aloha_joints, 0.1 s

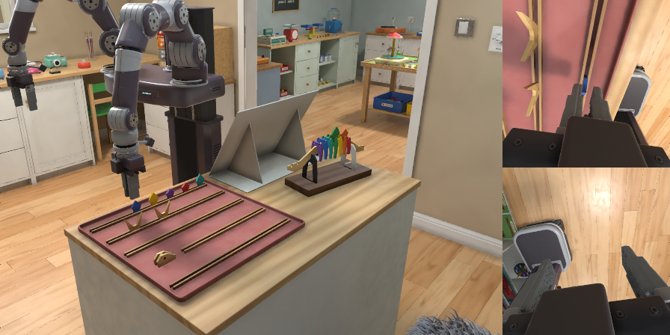R joints 43 22 28 103 0 27 -43, 323 -433 198, 0 0 -100, 0 -100 0, 94. L joints 17 40 39 81 0 20 -23, 434 299 75, -1 0 -100, -12 -99 0, 14. Torso joints 782. Base. Camera 1178 1270 650, -74 -54 -39, -59 81 0
[0.289, 0.703, 0.684, 1.405, 0.002, 0.357, -0.409, 0.15, 0.751, 0.388, 0.487, 1.798, 0.001, 0.469, -0.752, 1.00, 0.782, 0.000, 0.000, 0.000]

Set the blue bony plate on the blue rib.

[0.290, 0.714, 0.684, 1.398, 0.002, 0.354, -0.410, 0.15, 0.751, 0.388, 0.487, 1.798, 0.000, 0.469, -0.751, 1.00, 0.782, 0.000, 0.000, 0.000]
